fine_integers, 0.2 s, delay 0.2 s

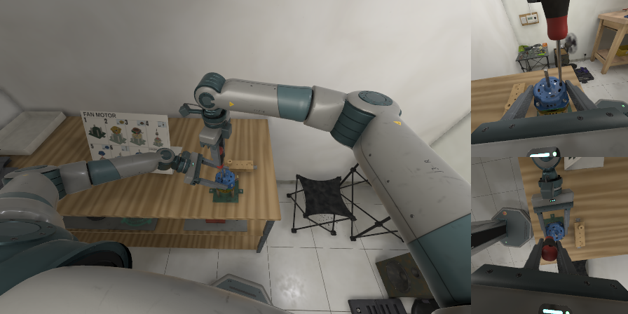R 503 193 1139, 0 0 -100, 100 -3 0, 31. L 531 188 973, 23 -85 -47, -97 -26 0, 83. Base. Head 16 51. Camera 130 25 1643, 61 18 -78, 28 -96 0
50281,19258,113912,22541,21833,-38,3112,53100,18834,97279,17881,-13788,10804,8252,0,0,0,2829,8831

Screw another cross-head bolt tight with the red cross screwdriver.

49188,21020,112839,7252,30586,-23,13,53096,18839,97266,17905,-13785,10794,7251,-1,2,0,2854,8830
